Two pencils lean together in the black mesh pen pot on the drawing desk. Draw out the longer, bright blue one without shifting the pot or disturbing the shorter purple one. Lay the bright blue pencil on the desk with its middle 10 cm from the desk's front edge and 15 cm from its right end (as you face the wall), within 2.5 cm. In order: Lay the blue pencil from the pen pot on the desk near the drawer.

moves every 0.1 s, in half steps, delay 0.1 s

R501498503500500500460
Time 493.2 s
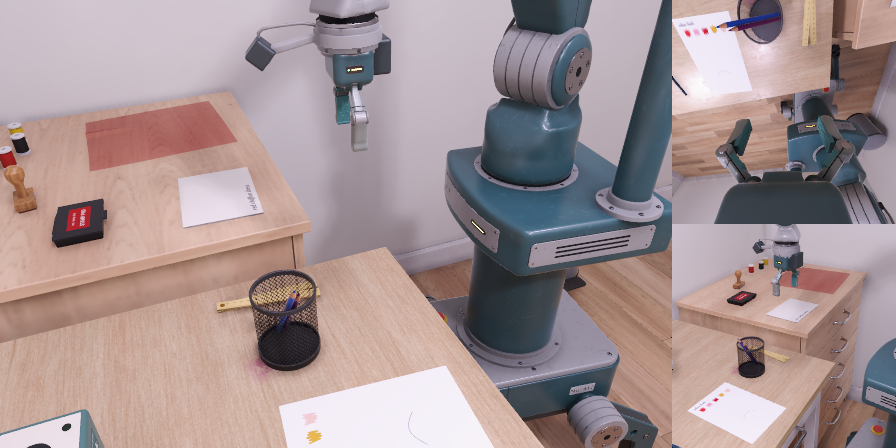C533 R503560388499600500481500598070

R501502496500498506460
R501510490503492516460
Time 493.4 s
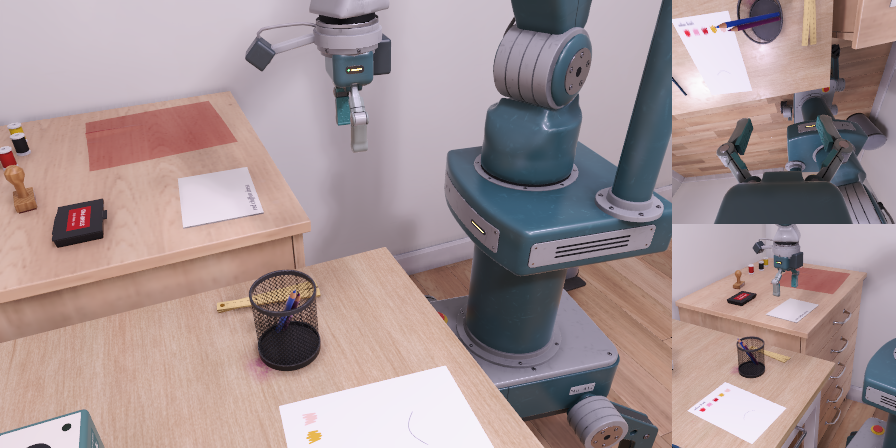C533 R503561387498600500480499598057

R501518484506488525466
R503524480506486532500
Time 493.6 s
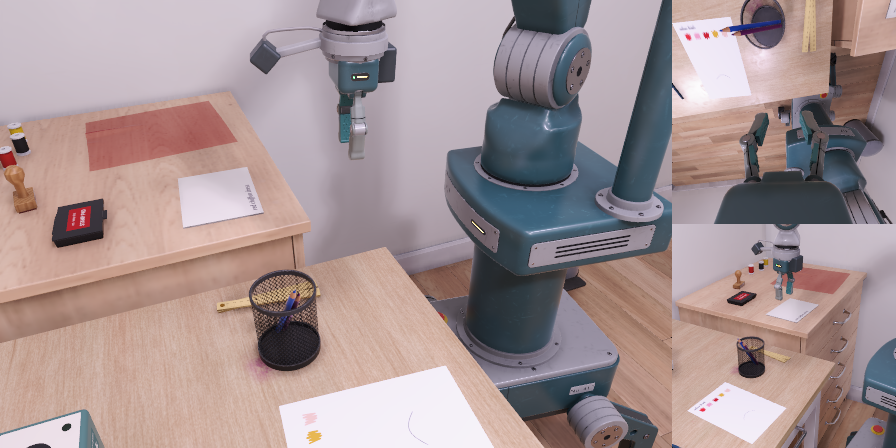C533 R503563385489599502476495597022

R503524478506486534500
R504524476506486534500
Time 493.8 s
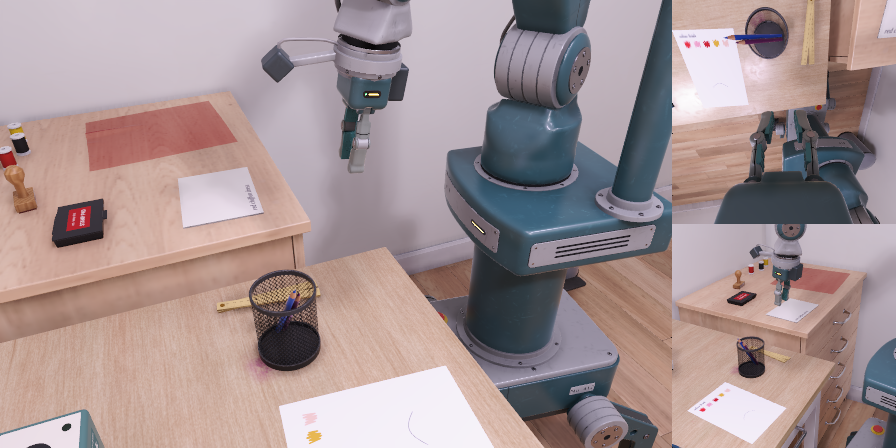C533 R503566382477597504472490595023

R502526475506486534500
R504526476506484534500
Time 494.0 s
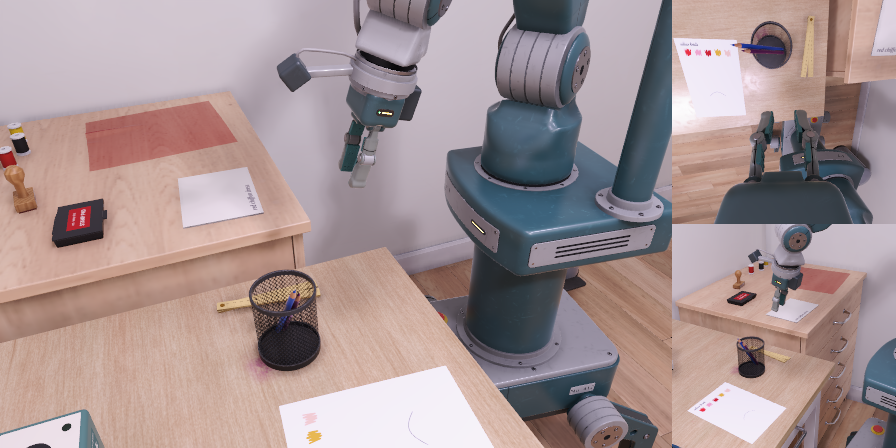C533 R503569379465593505469484594023

R504524476506484532500
R504522476504486531500
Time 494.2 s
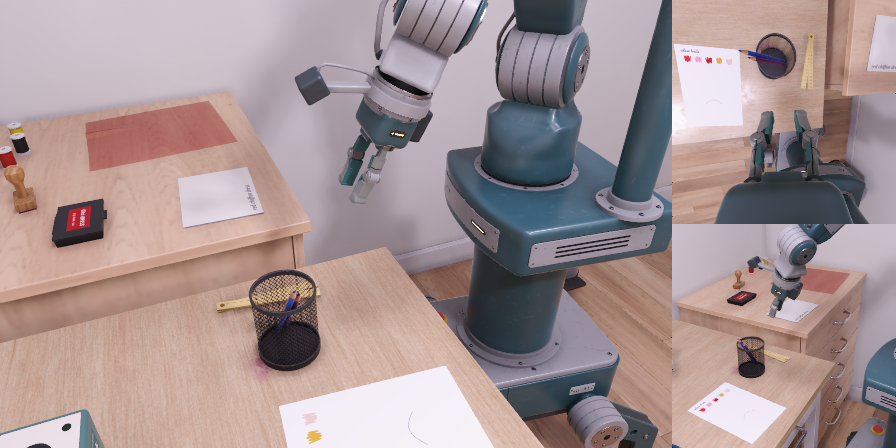C533 R503572377453588504465477591023

R503522478504486531500
R501522477504486531500
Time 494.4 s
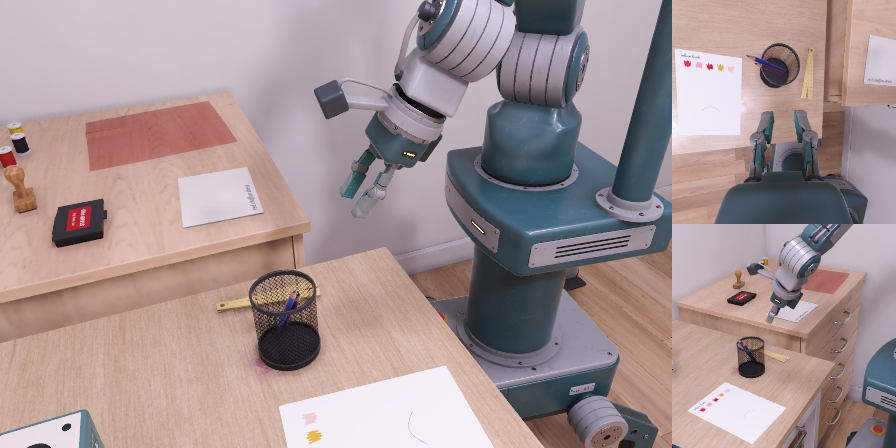C533 R503574374444582503464472589023

R501522479506486532500
R499520478506486534500
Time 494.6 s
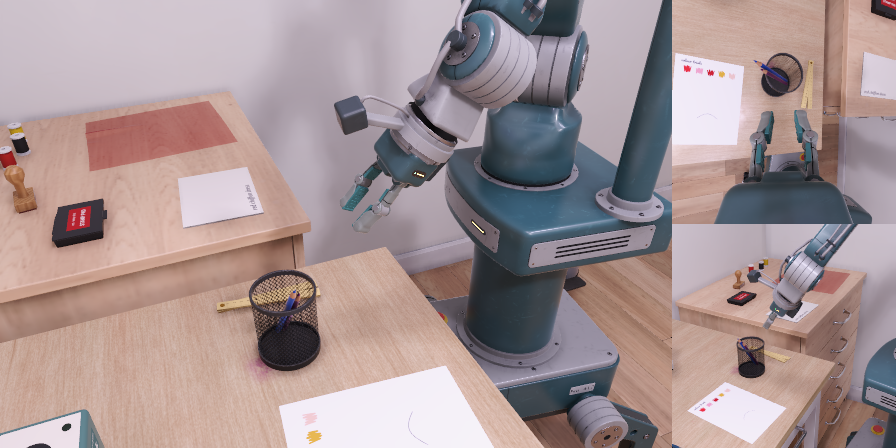C533 R503577371434575502463465586023

R499520478506486534500
R497522478506486534500
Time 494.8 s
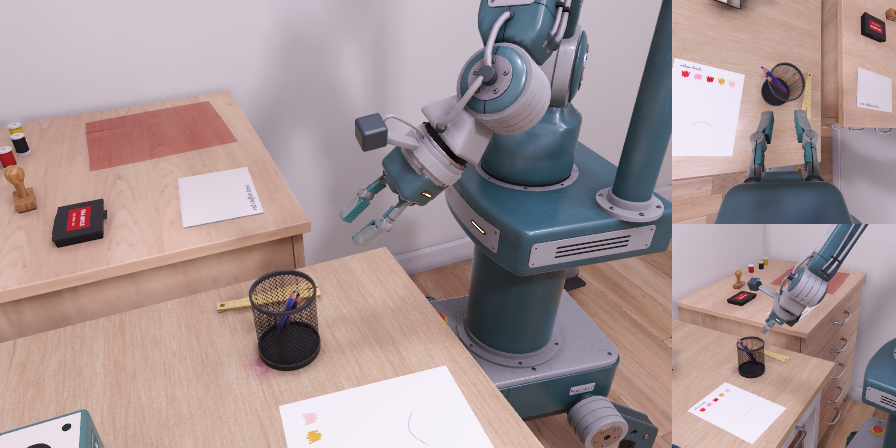C533 R503580368426567500463459583023

R496520480506484534500
R494518481506484534500
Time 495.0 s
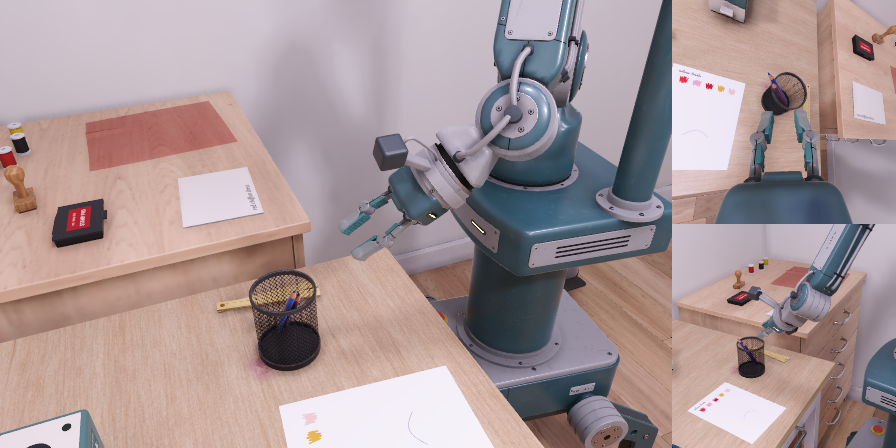C533 R503582366418557497464452580023

R492516485505486529500
R494514487504488525500
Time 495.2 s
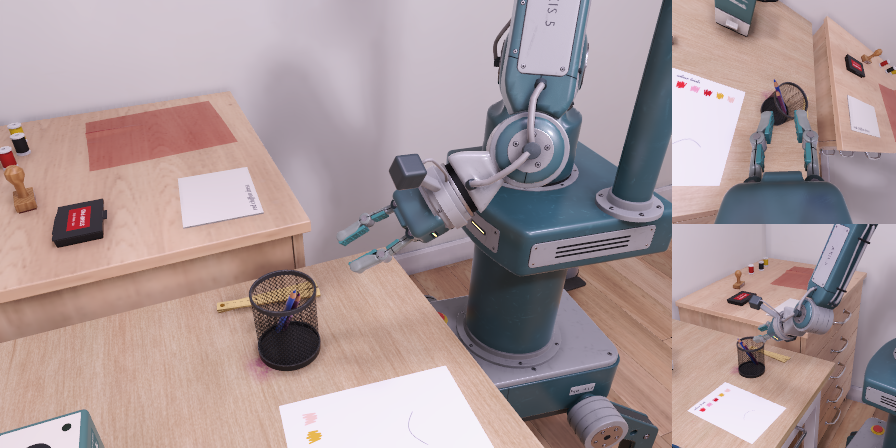C533 R502585364412548494465447577023

R496506492503492518500
hold
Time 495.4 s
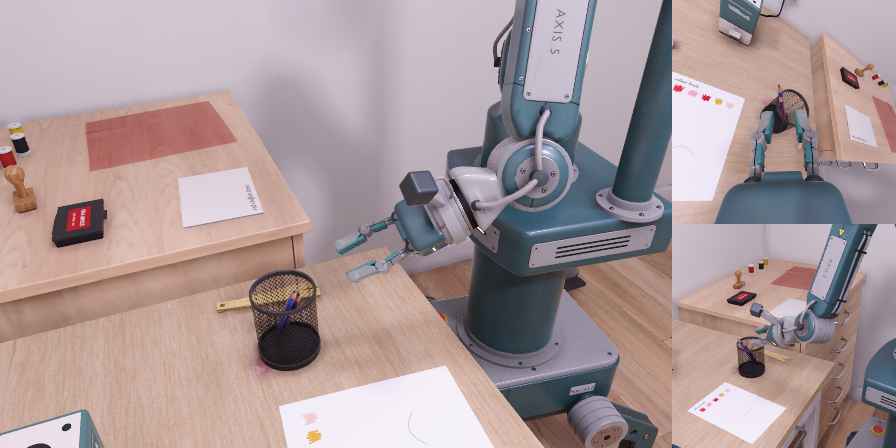C533 R501586363409541491467443576023

hold
hold
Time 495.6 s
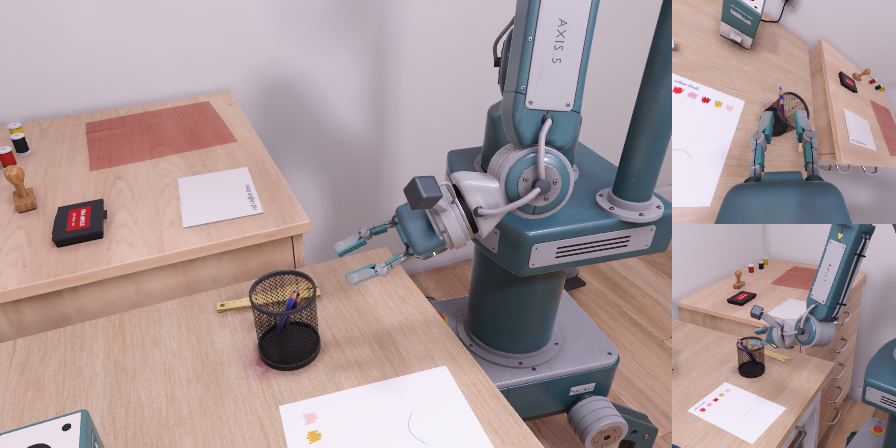C533 R501586363409541491467443575023

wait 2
R500496506
R500494506
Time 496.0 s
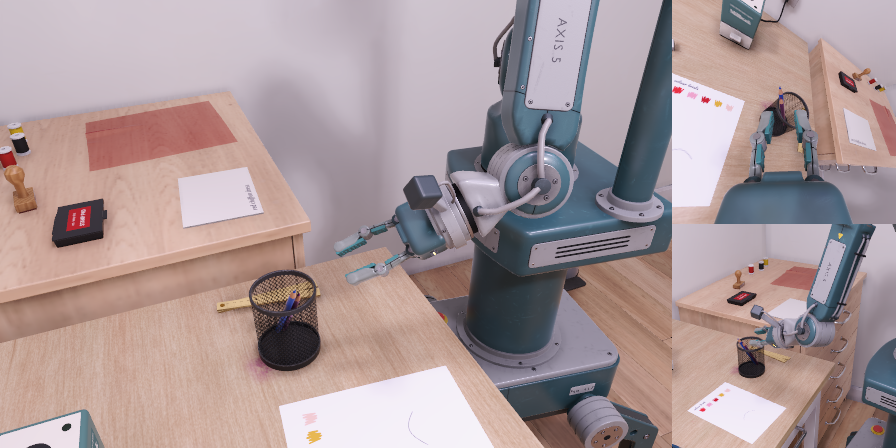C533 R501586363409541491467443575023

hold
hold
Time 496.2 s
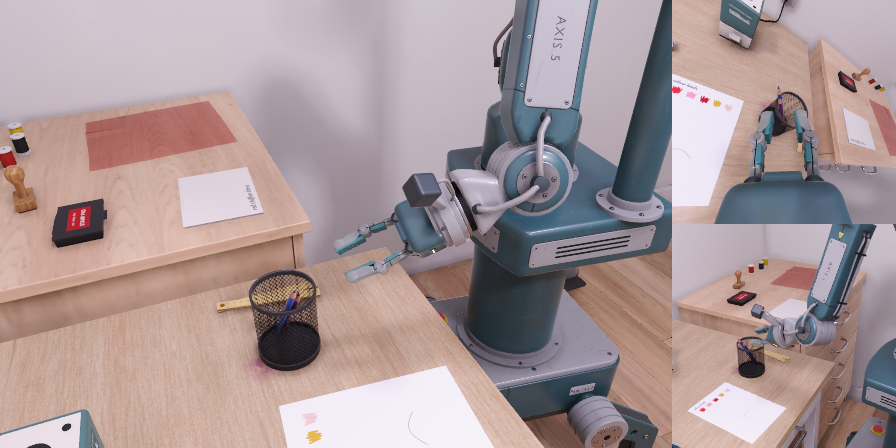C533 R501585363409541491467443575023

R501498503
R497500501
R482512498
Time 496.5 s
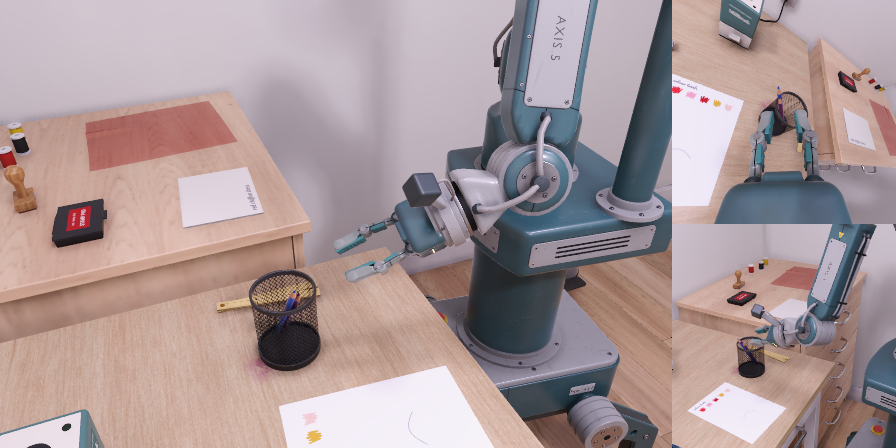C533 R501586363409541491467443575023

R464524494
R454528493498502499500
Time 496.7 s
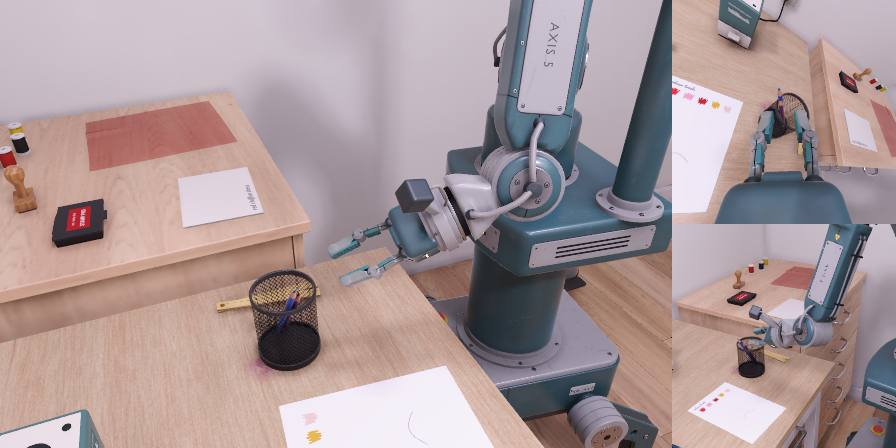C533 R497588362409541491467443575023

R452526492
R458520494
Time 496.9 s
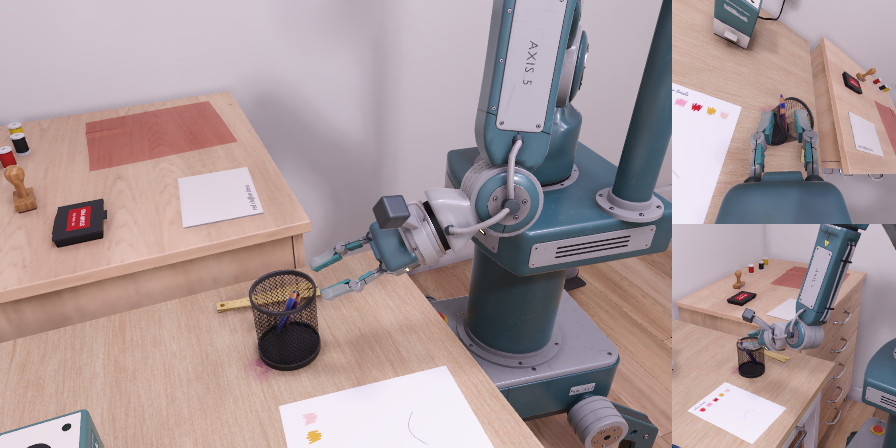C533 R492592361409541492468444576023

R466514499
R475508500
